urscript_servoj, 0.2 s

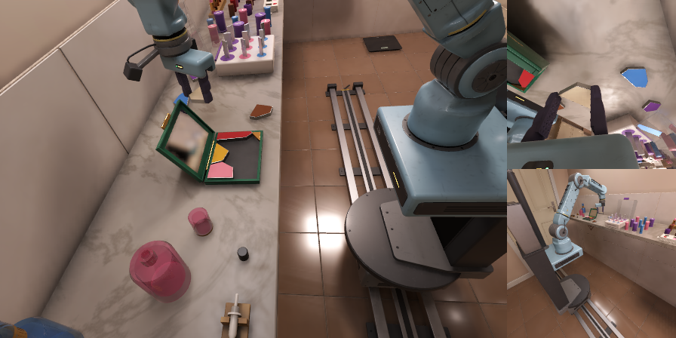R joints -10 37 -5 76 -19 80 101, 644 71 968, 0 0 -100, 87 -49 0, 48. Torso joints 436. Base. Camera 432 563 1261, 14 -66 -74, -99 -8 -12
servoj([-0.1755, 0.6447, -0.0952, 1.3220, -0.3322, 1.3917, 1.7614])
rq_move(87)
set_torso([0.436])
set_base([0.000, 0.000, 0.0000])

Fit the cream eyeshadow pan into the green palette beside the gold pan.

servoj([-0.1854, 0.5927, -0.0175, 1.3933, -0.3737, 1.3647, 1.5305])
rq_move(103)
